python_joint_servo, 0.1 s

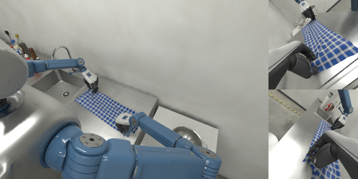R joints 52 55 -93 116 67 -34 -21, 483 -126 96, 1 2 -100, 16 99 2, 0, tips 21 52 173, 33 67 177, 5 62 174, -14 59 80, -31 59 73. L joints 58 45 -81 60 118 -67 -97, 733 358 82, -1 -1 -100, 12 99 -1, 28, tips 22 -48 176, 33 -98 177, 9 -97 177, -14 -58 92, -31 -56 83. Torso joints 641. Camera -10 -437 1149, 63 29 -72, 45 -89 3
right.servo_j([0.909, 0.963, -1.626, 2.032, 1.163, -0.588, -0.373])
right.gripper.move(0.000)
right.move_thumb(0.021, 0.052, 0.173)
right.move_index(0.033, 0.067, 0.177)
right.move_middle(0.005, 0.062, 0.174)
right.move_ring(-0.014, 0.059, 0.080)
right.move_little(-0.031, 0.059, 0.073)
left.servo_j([1.014, 0.781, -1.411, 1.050, 2.053, -1.161, -1.701])
left.gripper.move(0.028)
left.move_thumb(0.022, -0.048, 0.176)
left.move_index(0.033, -0.098, 0.177)
left.move_middle(0.009, -0.097, 0.177)
left.move_ring(-0.014, -0.058, 0.092)
left.move_little(-0.031, -0.056, 0.083)
torso.move(0.641)

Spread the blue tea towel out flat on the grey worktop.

right.servo_j([0.957, 0.978, -1.630, 2.062, 1.198, -0.613, -0.363])
right.move_thumb(0.025, 0.074, 0.166)
right.move_index(0.029, 0.054, 0.171)
right.move_middle(0.008, 0.055, 0.169)
right.move_ring(-0.014, 0.061, 0.080)
right.move_little(-0.030, 0.059, 0.073)
left.servo_j([1.011, 0.778, -1.411, 1.044, 2.055, -1.162, -1.706])
left.gripper.move(0.030)
left.move_thumb(0.022, -0.046, 0.176)
left.move_index(0.033, -0.097, 0.177)
left.move_little(-0.030, -0.056, 0.083)
